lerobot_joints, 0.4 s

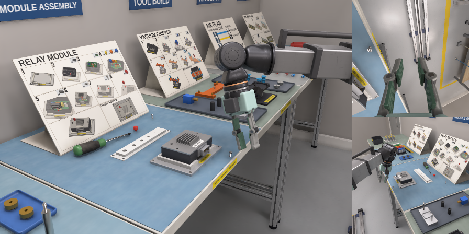R joints 53 94 85 85 17 -105 -42, 449 -429 71, 11 33 -94, 13 93 34, 27. Torso joints 611. Camera 1189 -180 446, -78 -50 -37, -53 85 -1
{"j1.pos": 53.4, "j2.pos": 93.9, "j3.pos": 84.6, "j4.pos": 84.6, "j5.pos": 17.1, "j6.pos": -105.2, "j7.pos": -41.9, "grip.pos": 28, "t1.pos": 611.4}

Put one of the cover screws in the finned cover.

{"j1.pos": 52.9, "j2.pos": 95.5, "j3.pos": 79.3, "j4.pos": 79.3, "j5.pos": 5.2, "j6.pos": -99.1, "j7.pos": -91.8, "grip.pos": 28, "t1.pos": 611.4}
